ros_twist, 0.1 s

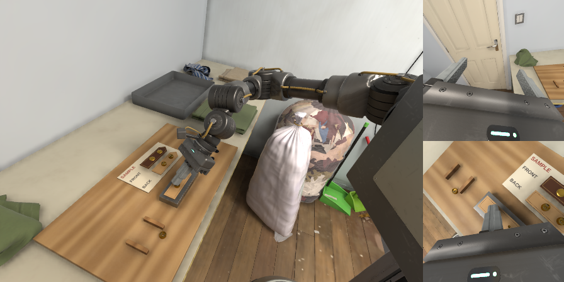R 566 -188 918, 48 38 -79, 62 -79 0, 0. L 484 421 1275, 97 -16 -17, -22 -89 -40, 110. Camera 488 237 1400, -1 -80 -60, -99 -9 13

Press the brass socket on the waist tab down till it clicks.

right_twist: {linear: {x: 0.001, y: 0.000, z: -0.020}, angular: {x: 0.00, y: 0.00, z: 0.00}}
right_gripper: {position: 0.000}
left_twist: {linear: {x: 0.000, y: 0.000, z: 0.000}, angular: {x: 0.00, y: 0.00, z: 0.00}}
left_gripper: {position: 0.110}
